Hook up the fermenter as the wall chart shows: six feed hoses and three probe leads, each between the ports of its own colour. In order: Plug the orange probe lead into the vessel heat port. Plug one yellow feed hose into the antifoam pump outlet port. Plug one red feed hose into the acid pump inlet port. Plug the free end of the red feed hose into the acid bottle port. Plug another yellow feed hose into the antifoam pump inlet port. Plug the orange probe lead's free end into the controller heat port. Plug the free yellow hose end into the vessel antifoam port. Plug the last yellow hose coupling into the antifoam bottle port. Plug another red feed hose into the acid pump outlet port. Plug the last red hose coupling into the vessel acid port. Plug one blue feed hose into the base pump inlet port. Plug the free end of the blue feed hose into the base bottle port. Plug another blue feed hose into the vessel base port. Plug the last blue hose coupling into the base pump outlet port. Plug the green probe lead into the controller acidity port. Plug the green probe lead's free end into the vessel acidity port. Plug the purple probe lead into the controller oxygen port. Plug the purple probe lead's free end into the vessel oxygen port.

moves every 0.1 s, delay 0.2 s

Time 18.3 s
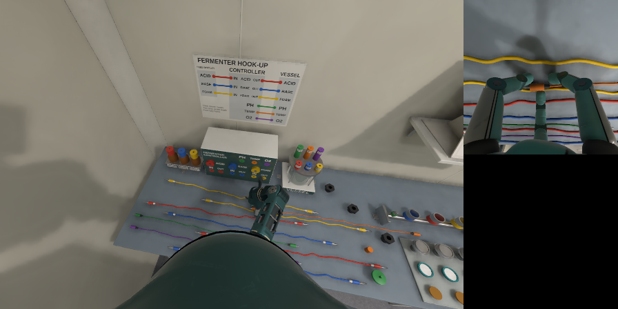C552 R530712334500600500578500437030t500476652i520512652m480512651e512644266

Rt500504500i496498500m498501500
Rt500504501m498501501
Rt500504500i497498500
Rt500504500i497498500m498501501
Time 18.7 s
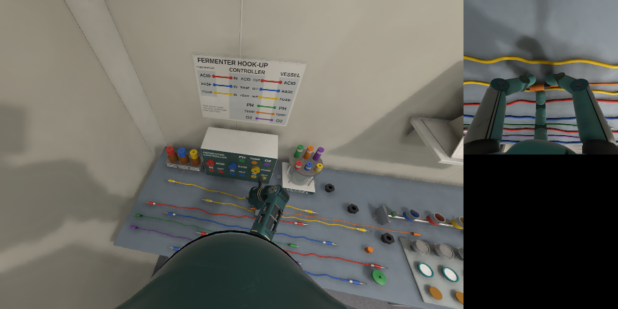C552 R530712333500600500578500437023t500482652i516509652m480512651e512644266

Rt500505500i496498500
hold
Rt500504500i497498500
Rt500504500i497498500
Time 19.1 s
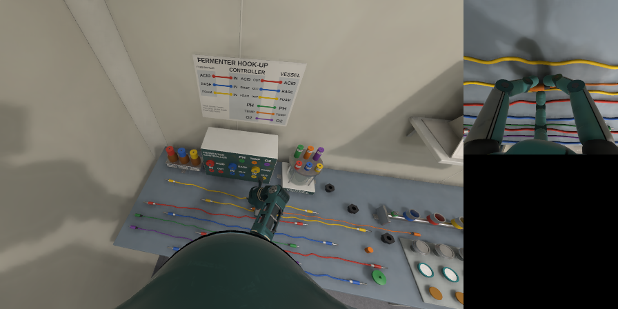C552 R530712333500600500578500437017t500487652i512507652m479512651e512644266

Rt500504500i497498500
Rt500499500i497498500
Rt500501499i497498499m502499500
Rt500505497i494496496m506496498
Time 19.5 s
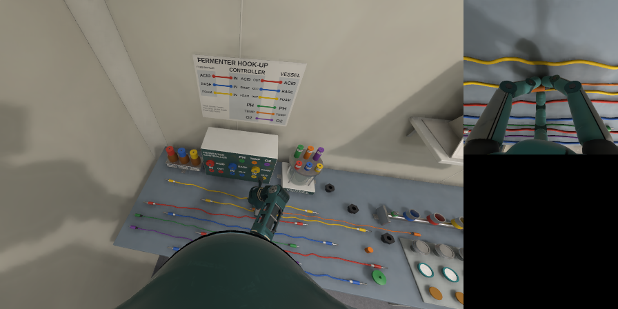C552 R530712333500600500578500437012t500491652i509505652m479512651e512644266

Rt500505498
R500501499
R500496499
R500487499
